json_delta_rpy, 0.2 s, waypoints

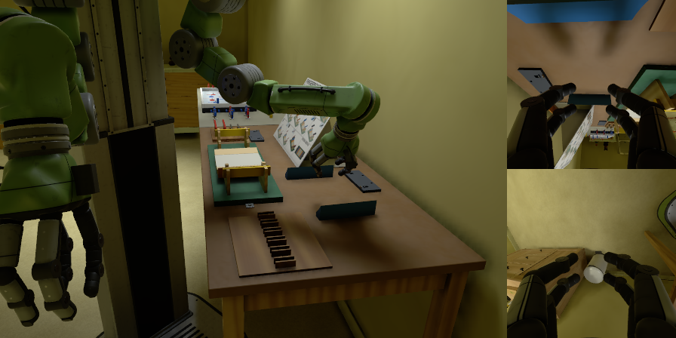R 467 -378 994, 31 -15 -94, -67 67 -33, 37, tips 18 -27 147, 18 26 146, -18 26 146, -18 -27 147. L 336 367 889, -43 35 -83, -62 -79 -1, 46, tips 18 31 146, 18 -31 146, -18 -31 146, -18 31 146. Base. Camera 816 -457 1259, -63 68 -37, 73 68 0

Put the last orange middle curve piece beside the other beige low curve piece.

{"right": {"position": {"x": -0.1, "y": -0.1, "z": -0.1}, "index": {"index_x": 0.0, "index_y": -0.5, "index_z": 0.2}, "middle": {"middle_x": 0.0, "middle_y": 0.1, "middle_z": -0.1}, "ring": {"ring_x": 0.0, "ring_y": 0.1, "ring_z": 0.1}}, "left": {"position": {"x": -17.1, "y": 64.1, "z": -3.4}, "rotation": {"roll": 0.5, "pitch": 0.0, "yaw": -0.1}, "index": {"index_x": 0.0, "index_y": -0.3, "index_z": 0.0}, "middle": {"middle_x": 0.0, "middle_y": -0.3, "middle_z": 0.1}, "ring": {"ring_x": 0.0, "ring_y": 0.3, "ring_z": 0.1}}}
